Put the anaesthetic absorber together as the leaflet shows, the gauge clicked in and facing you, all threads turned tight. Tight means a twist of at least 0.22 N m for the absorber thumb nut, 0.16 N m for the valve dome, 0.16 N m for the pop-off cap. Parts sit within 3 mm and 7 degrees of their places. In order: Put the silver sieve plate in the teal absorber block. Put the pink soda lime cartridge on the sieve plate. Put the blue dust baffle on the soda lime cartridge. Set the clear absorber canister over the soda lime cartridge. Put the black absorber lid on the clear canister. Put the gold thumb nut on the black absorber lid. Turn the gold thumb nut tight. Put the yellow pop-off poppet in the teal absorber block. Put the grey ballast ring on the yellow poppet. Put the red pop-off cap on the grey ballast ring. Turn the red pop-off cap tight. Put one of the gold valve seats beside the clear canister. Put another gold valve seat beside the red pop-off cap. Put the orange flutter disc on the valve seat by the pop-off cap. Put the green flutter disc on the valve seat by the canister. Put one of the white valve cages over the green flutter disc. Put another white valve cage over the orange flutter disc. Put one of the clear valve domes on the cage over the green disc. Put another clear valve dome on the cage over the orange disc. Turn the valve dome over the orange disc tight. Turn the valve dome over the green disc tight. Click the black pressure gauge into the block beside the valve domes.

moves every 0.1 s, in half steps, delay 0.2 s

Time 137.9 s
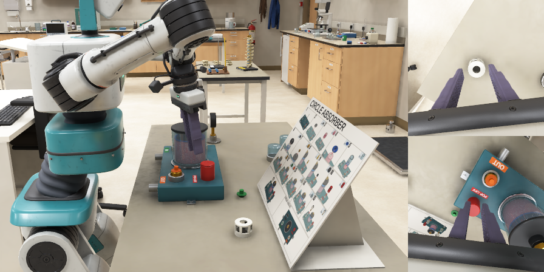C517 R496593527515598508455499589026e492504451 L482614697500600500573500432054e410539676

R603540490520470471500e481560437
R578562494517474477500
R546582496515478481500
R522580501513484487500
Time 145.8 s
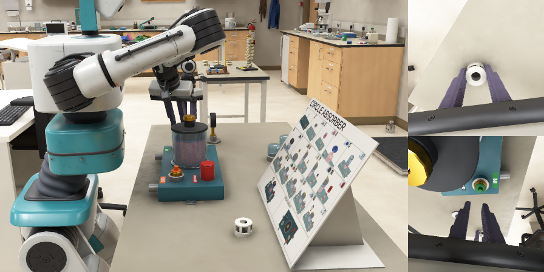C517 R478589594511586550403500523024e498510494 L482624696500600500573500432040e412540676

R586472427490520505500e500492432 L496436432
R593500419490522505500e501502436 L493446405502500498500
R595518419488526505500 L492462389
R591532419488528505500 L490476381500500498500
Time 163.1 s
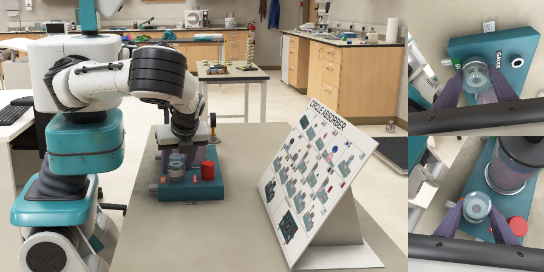C517 R478607531483581556596500529054e480524423 L476610592502592460600500504054e425542675

R502510498508500502500
R502512498514500505500
R500508498
hold
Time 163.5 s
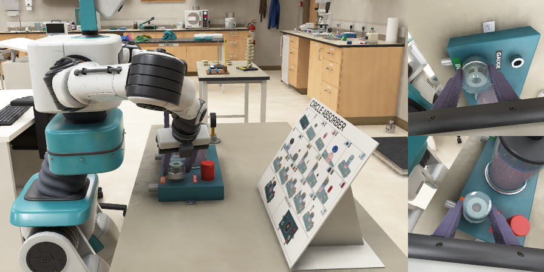C517 R478608530481578560595500530054e479527422 L476610592502592460600500504054e425542675

hold
R502504500500500498513 L500500500500500500513
hold
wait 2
R500500500
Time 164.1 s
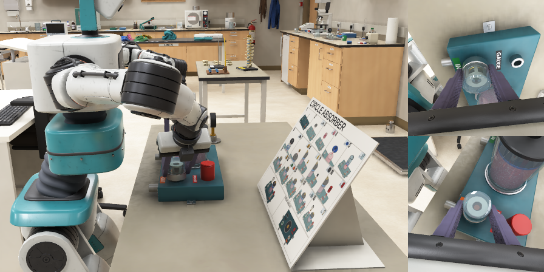C517 R478609530480576562596501530054e478530420 L476610592502592460600500504054e425542675

hold
R498500500498494500500 L500502502506500500500
R498500500494484500500 L500502502518500501500
R498500500488468495500 L500504504532502502500
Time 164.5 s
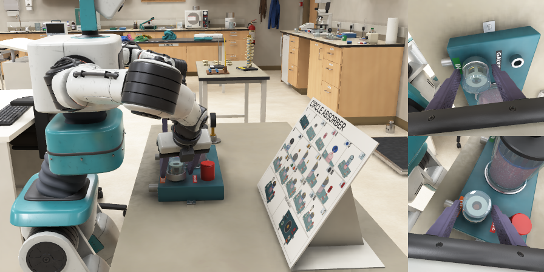C517 R478609530481577561595500530067e478529421 L476610592502592461600500504067e426542675

R498502500484450491500 L500504506548502501500
R498502498481438489500e560476573 L502504506548500501500
R496502498481434485500 L504502506534498500500
R496500498483434481500 L502500506518500499500
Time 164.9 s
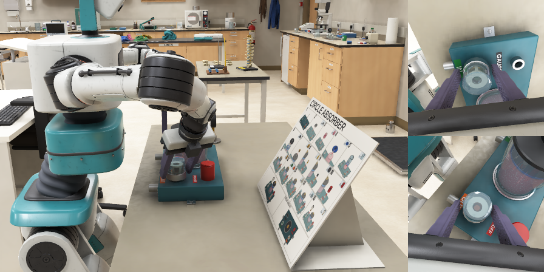C517 R478609530470582549586500552067e485528428 L476610593500599483600500503067e440542671

R498500496485434479500 L500500502508500500500
R502502496489434479500e530474574
R504502496491434477500
R502502496493434476500
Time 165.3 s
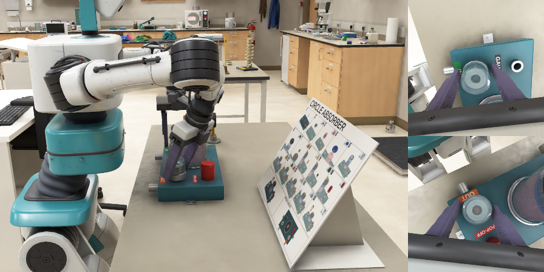C517 R477610530464591520549500587067e496523445 L476611594500600500600500504067e451542665

R502502498497434476500
R502502498501434476500
R502502498503434476500e502478532
R502502500505438476500
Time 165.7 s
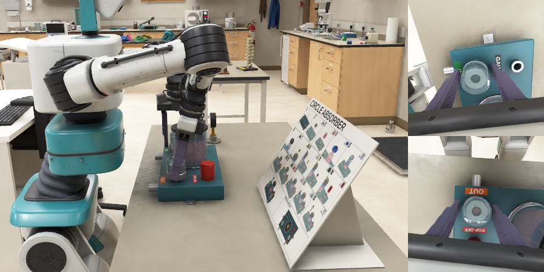C517 R478610529476597500499500600067e500518459 L476611594500600500600500504067e452542665

R502502502507444480500
R502502502509454484500
R502502500507468490500
R502500500502484494500
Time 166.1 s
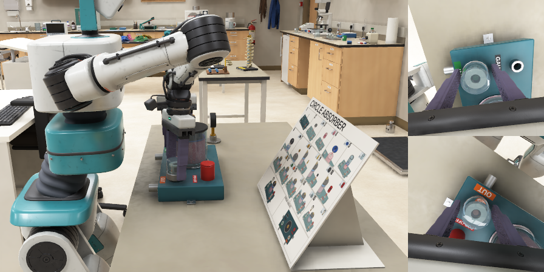C517 R478611529495600497453500588067e500514464 L476611594500600500600500504067e452542665

R500500500502494498500
hold
hold
R500500500
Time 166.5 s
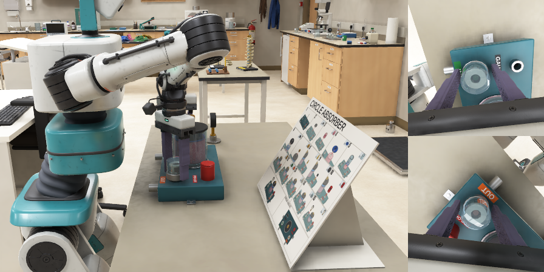C517 R479611529500600500439500579067e499514463 L476611594500600500600500504067e452542665

R500500500498502500479
L498500498
R500500500500500500500
hold
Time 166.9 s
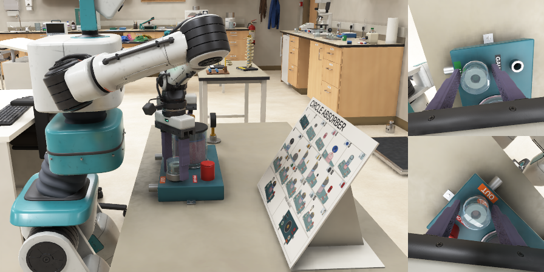C517 R478611529500600500439500580067e499514463 L476611594500600500600500504067e451542665

R500500500
hold
L500500500500500500480
hold
hold
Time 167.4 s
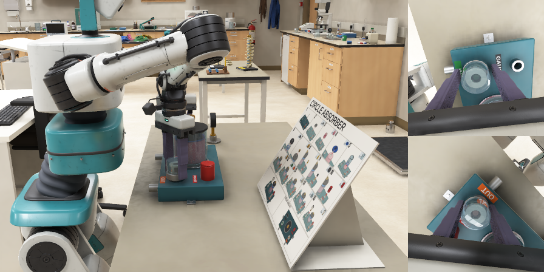C517 R478611529500600500439500580054e499514463 L476611594500600500600500504067e452542665

hold
hold
L500500500500500500493
R500500500500526500500e498492502
R500500500500572500500
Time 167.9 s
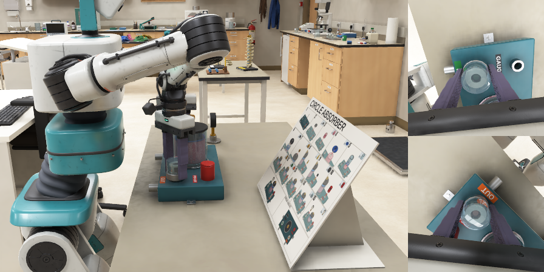C517 R478611529500600500439500580054e499514463 L476611594500600500600500504054e452542665

R500500500500602500500 L500500500500526500500
R500500500500612500500e496486506 L500500500500574500500e496492502
R500500500500614500500 L500500500500606500500
R500500500500614500500 L500500500500614500500
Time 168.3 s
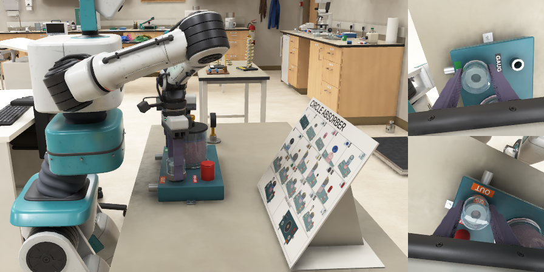C517 R478611529500600500482500598054e499513464 L476611594500600500600500496054e452542665

R500500500500614500500e496486506 L500500500500614500500
R500500500500614500500 L502500500500614500500
R500500500500612500500 L502500500500616500500e500494500
R500500500500612500500 L502500500500616500500
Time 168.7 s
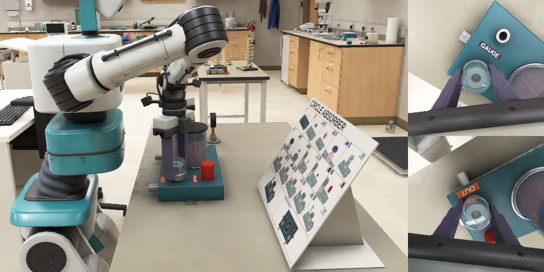C517 R478611529500600500564500577054e498510465 L476611594500600500564500423054e452541665

R500500500500614500500 L502500500500616500500
R500500500500614500500e492486506 L502500500500614500500
R500500500500614500500 L502500500500614500500e500494500
R500500500500614500500 L502500498500616500500
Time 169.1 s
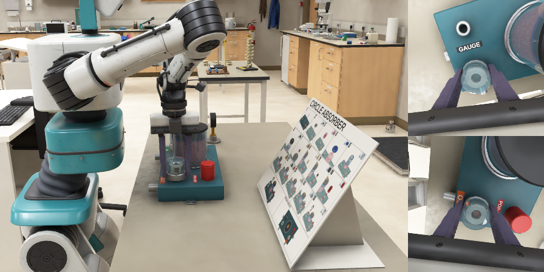C517 R478611529500600500600500501054e498507466 L476611594500600500480500402054e452540665

R500500500500614500500 L502500498500592500512
R500500500500612500500 L500500498500546502500
R500500500500612500500e491480514 L500500498500488500500
R500500500500614500500 L500500498500430500500
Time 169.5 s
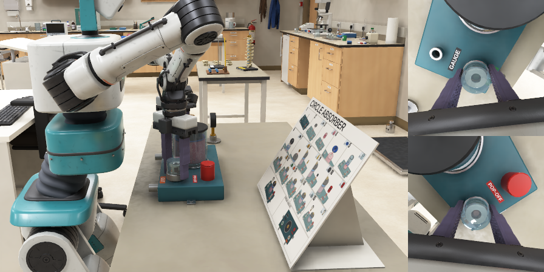C517 R479611529500600500565500424054e496504467 L476611594500600500416500446054e451540665

R500500500500614500500 L500500500500396502500
R500500500500614500500 L500500500500386502500e500500500
R500500500500614500500 L500500500500384500500
R500500500500614500500e485476517 L500500500500384500500
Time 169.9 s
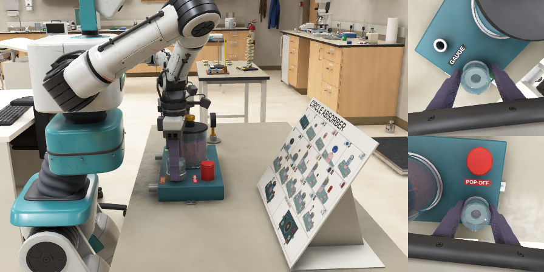C517 R479611529500600500485500401054e494500470 L476611594500600500444500417066e452541665

R500500500500588500512 L500500500500386500500e500498500
R500500500500544500500 L500500500500386500500
R500500500500488500500 L500498500500384500500
R502500500500430500500 L500500502500384500500
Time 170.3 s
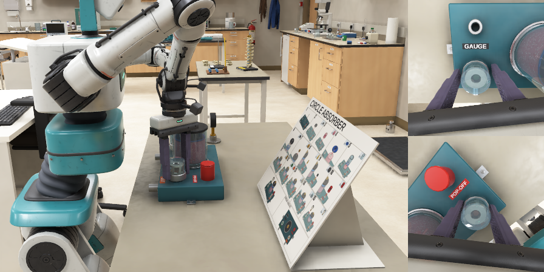C517 R479611529500600500419500442054e492495473 L476611594500600500528500404066e452540665

R500500500500394500500 L500500500500386500500
R500500500500384500500e513518489 L500500498500386500500e504500498
R500500500500384500500 L500500500502386502500
R500500500500384500500 L500500500500384502500
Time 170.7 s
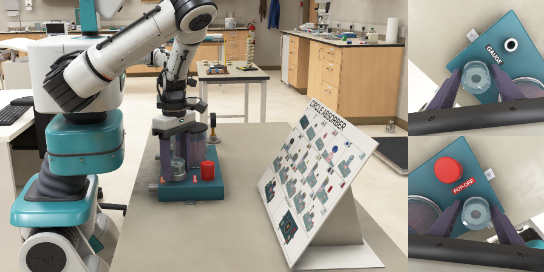C517 R479611529500600500449500414066e493498471 L476611594500600500592500461066e451542665

R500500500500384500500 L500500500500384500500
R500500500500384500500e507516490 L500500502500386500500e500500500
R500500500500384500500 L500500500500386500500
R500500500500384500500 L500500500500384500500
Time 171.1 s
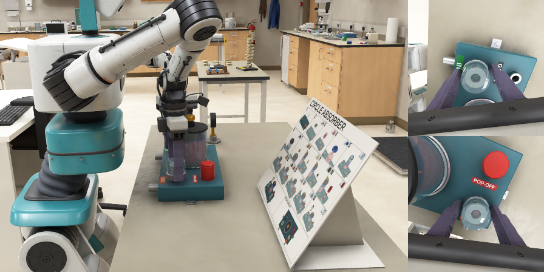C517 R478611529500600500535500406066e496503468 L476611594500600500589500547066e451542665

R500500500500384500500e506516492 L498502500500386500500
R500500500500384500500 L500500500500386500500
R500500500500384500500e504510494 L500500500500384502500e502498498
R500500500500384500500 L500500500500384502500
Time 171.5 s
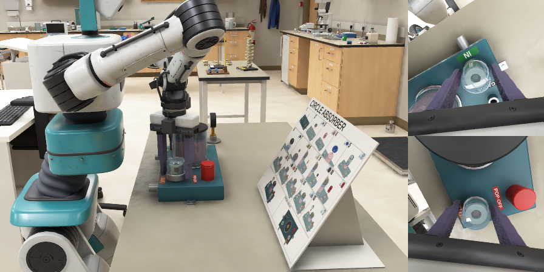C517 R479611529500600500595500468066e497506467 L476611594500600500521500598066e451543665

R500500500500384500500 L500500500500386500500
R500500500500384502500e502512494 L500500500500386500500
R500500500500384500500 L500500500500384500500
R500500500500384500500 L500500500500384500500e500496500
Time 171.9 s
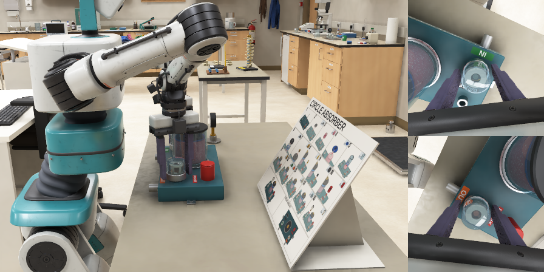C517 R479611529500600500584500554066e498509465 L476611594500600500438500578066e451543665

R500500500500384500500 L500500500500408500481
R500500500500384500500e502508496 L500500500500448500500
R500500500500384500500 L500500500500480500500
R500500500500384500500e502508498
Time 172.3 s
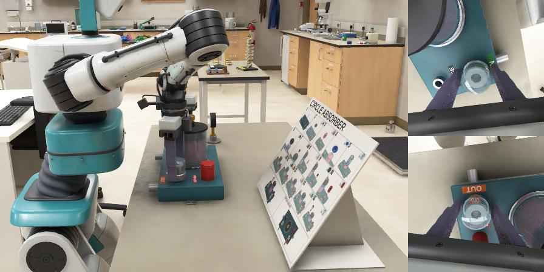C517 R479611529500600500511500599066e499512464 L476611594500600500400500508066e451543665

R500500500500384500500
R500500500500384500500 L500500500500500500500
R500500500500384500500e502508498
R500500500500384500500 L500500500500500500492
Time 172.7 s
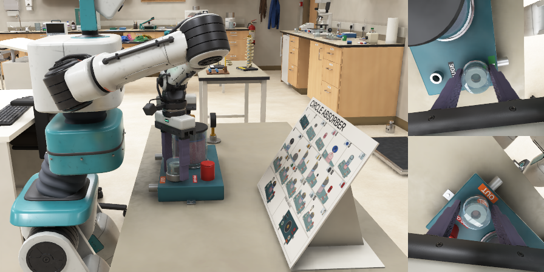C517 R478611529500600500430500571066e499514463 L476611594500600500400500499055e451544665

R500500500500408500481
R502502500500448500500
R502500500500478498500e498492504
R500500500
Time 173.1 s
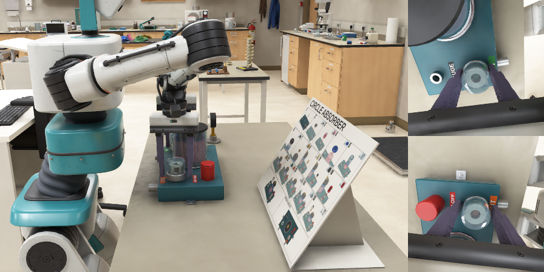C517 R478611529499600500400499498066e500516462 L476611594500600500400500499055e451544665

hold
hold
R500500500500500498492
hold
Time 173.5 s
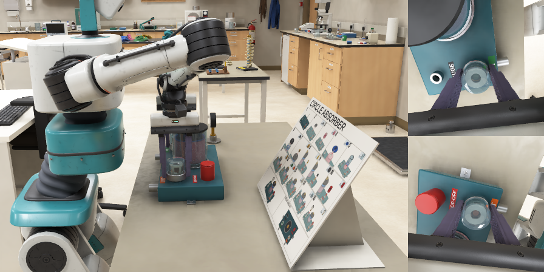C517 R478611529499600500401500488055e500516462 L476611594500600500400500499055e451544665

hold
R500500500500550500500 L500500500500548500500
R500500500500600500500 L500500500500598500500
R500500500500614500500e498490506 L500500500500614500500
R500500500498616500500 L500500500500616500500
R500500500498616500500 L500500500500616500500
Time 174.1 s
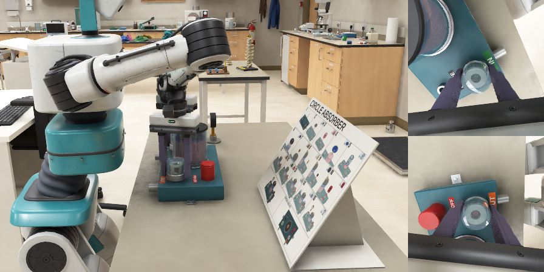C517 R478611529500600500406499535055e500516462 L476611594500600500411500545055e451544665

R500500500500616500500e496488506 L498500500500616500500
R500500500500616500500 L498500500498616500500e498494500
R500500500498616500500 L498500500498616500500
R500500500498616500500 L498500500498616500500
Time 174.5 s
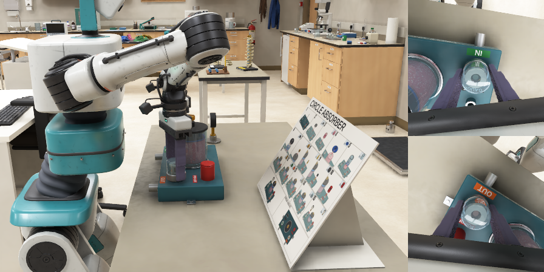C517 R479611529500600500468499595055e499513463 L476611594500600500479500598055e451544665

R500500500498618500500 L498500500498616500500e498492500
R500500500498618500500e498488508 L498500502500616500500
R500500500500616500500 L500500502500616500500
R500500500500616500500e496486508 L500500502500616502500
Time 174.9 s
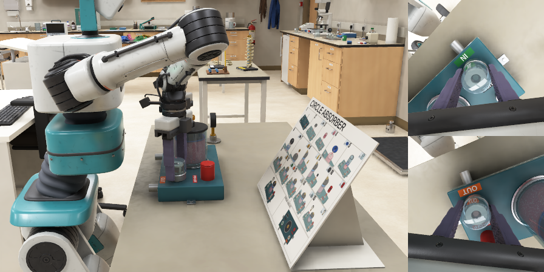C517 R479611529500600500554500584055e499511464 L476611594500600500562500578055e452542665

R500500500500616502500 L500500502500616502500
R500500500500616502500e496486508 L500500502500616502500
R500500500500616502500 L500500502500616502500
R500500500500616502500 L500500502500616502500
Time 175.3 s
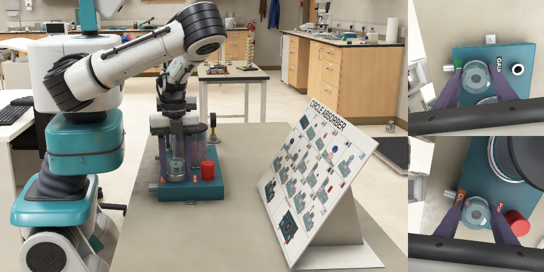C517 R479611529500600500599500511055e498509465 L476611594500600500600500501055e451542665

R500500500500618502500e494486508 L500500502500616500500
R500500500500618502500 L502500502500614500500
R500500500500616500500 L502500502500614500500e500492500
R500500500500616500500 L502500502500616500500
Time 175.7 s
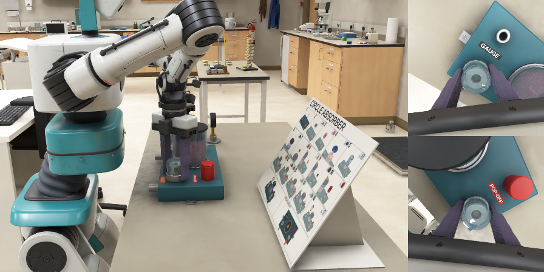C517 R478611529500600500571500429055e497505468 L476611594500600500564500423055e451541665

R500500500500616500500e492482508 L502500500500616500500
R500500500500616500500 L502500500500616500500
R500500500500616500500 L502500500500616500500
R500500500500616500500e489476513 L502500500500616500500e502492500
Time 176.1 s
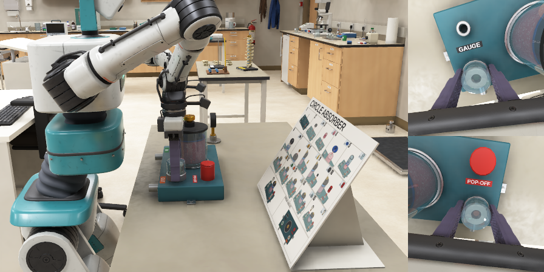C517 R478611529500600500490500401055e495502469 L476611594500600500481500402055e451540665

R500500500500608500511 L502500500500608500511
R500500500500570500500 L502500500500570500500
R500500500500520500500 L502500500500520500500
R500500500500458500500 L500500500500458500500
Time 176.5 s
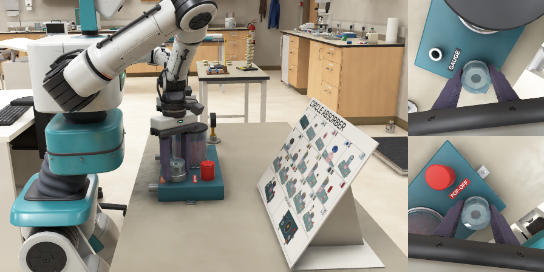C517 R478612529500600500420500439055e493497472 L476611594500600500415500447055e452540665

R500500500500408500500 L498502500500408500500
R500500500500388500500 L500500500500388500500e500498500
R500500500500384500500e509516488 L500500500500386500500
R500500500502384500500 L500500500500384500500
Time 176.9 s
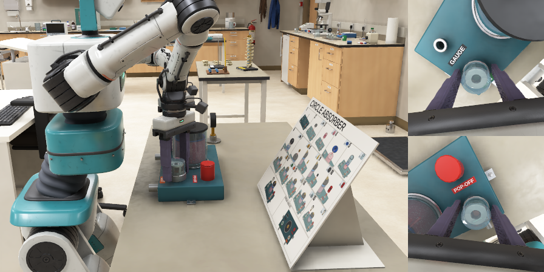C517 R478612529500600500451499413066e494499471 L476611594500600500444500417066e452540665

R500500500502384500500 L498500500500384500500
R500500500500384500500e506516492 L500500500500386500500
R500500500500384500500 L500500500500386500500
R500500500500386500500 L500500500500384500500
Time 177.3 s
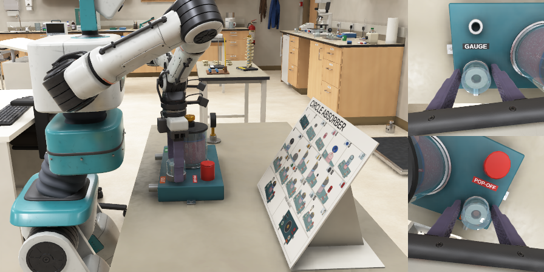C517 R478612529500600500537500407066e496503468 L476611594500600500528500404066e451541665

R500500500500386500500e504512494 L500500500500384502500e502500498
R500500500500384500500 L500500500500386502500
R500500500500384500500 L500500500502386500500
R500500500500384500500e504510494 L500500500502384500500
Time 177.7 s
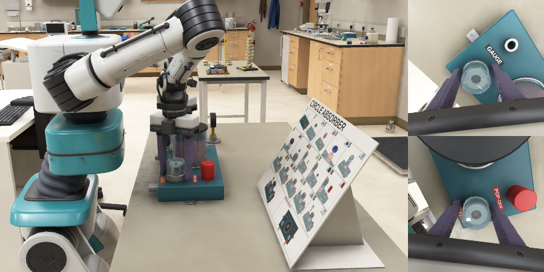C517 R478612529500600500595500470066e497506467 L476611594500600500592500461066e451541665

R500500500500384500500 L500500500500384500500
R500500500500386500500 L498500500500386500500
R500500500500386500500e502510496 L498500500500386500500e500498500
R500500500500384500500 L500500500500384500500
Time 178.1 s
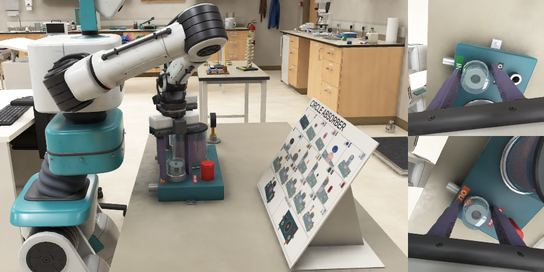C517 R478611529500600500584500555066e498509465 L476611594500600500589500547066e451542665

R500500500500384500500e502508496 L500500500500384500500
R500502500500384500500 L500500500500386502500
R500500500500384500500 L500500500500386500500
R500500500500384500500e502508498 L500500500500384500500
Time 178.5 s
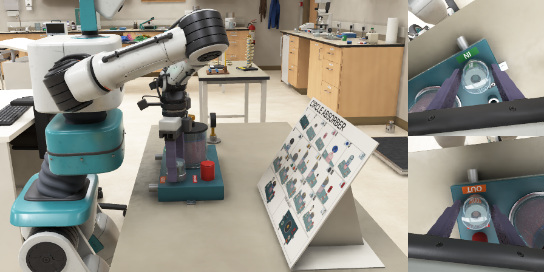C517 R479611529500600500510500599066e499512464 L476611594500600500520500598066e451543665

R500500500500386500500 L500500500500384500500
R500500500498386500500 L500500500500386500500e500502500
R500500500498384500500 L500500500500386500500
R500500500500384500500e502508496 L500500500500384500500
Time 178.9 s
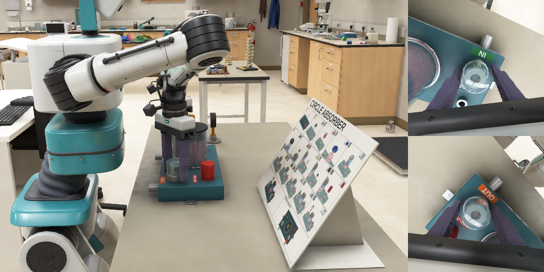C517 R478612529500600500430500571066e499514463 L476611594500600500437500578066e451544665

R500500500502392500481 L500500500500392500481
R500500500500426500500 L500500500500428500500
R500500500500466500500 L500502500500466500500e500498500
R500500500500488500500 L500500500500488500500
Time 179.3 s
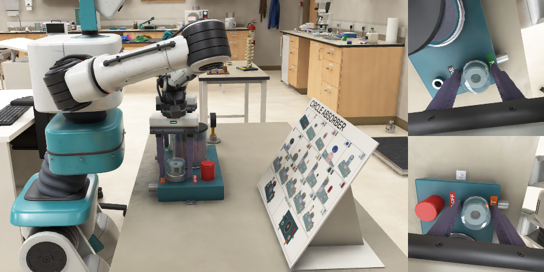C517 R478612529500600500400500497065e500516462 L476611594500600500400500508065e451545665

hold
hold
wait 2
R500500500500550500500e498492502 L500500500500550500500
R500500500500600500500 L500500500500598500500
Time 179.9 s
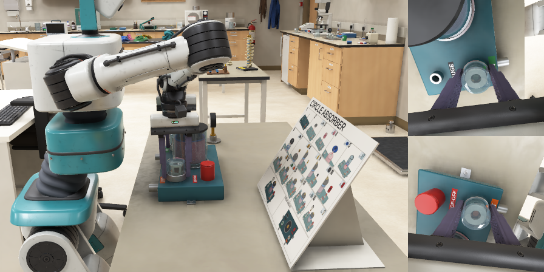C517 R478612529500600500401500487055e500517462 L476611594500600500400500499055e451545665

R500500500500616500500e496488506 L500502500500614500500
R500500500500616500500 L500502500500616500500e500492502
R500500500500616500500 L500502500500616500500
R500500500500616500500 L500502500500616500500
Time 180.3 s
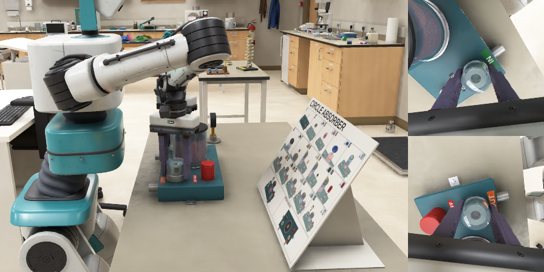C517 R478612529500600500411500546055e500515463 L476611594500600500416500555055e451544665

R500500500500616500500e498492506 L500502500500616500500
R500500500500616500500 L500502500500616500500
R500500500500616500500e498490506 L500502500500616500500
R500500500500616500500 L500502500500616500500
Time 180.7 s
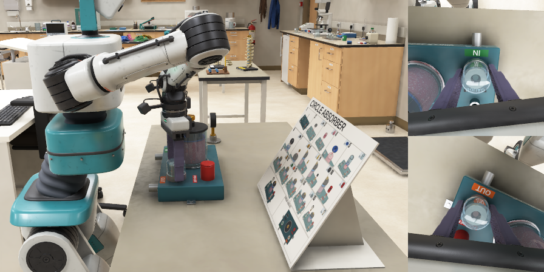C517 R478612529500600500479500598055e499513464 L476611594500600500490500599055e451543665

R500500500500616500500e496488506 L500500500500616500500
R500500500500616500500 L500500500500616502500e502492500
R500500500500616500500 L500502500500616502500
R500500500500616500500 L500502500500616500500
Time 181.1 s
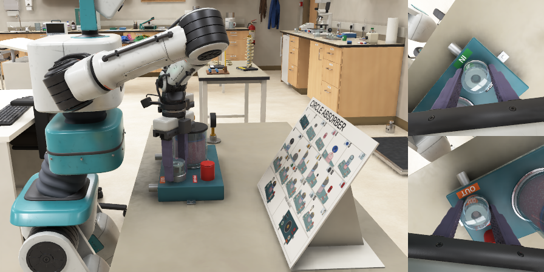C517 R478612529500600500571500570055e498510465 L476611594500600500578500563055e452542665

R500500500500616500500e496486506 L500502500500614500500
R500500500500618500500 L500500500500614500500
R500500500500618500500 L500502500500616502500e502490500
R500500500500616500500e496484508 L500502500500616502500
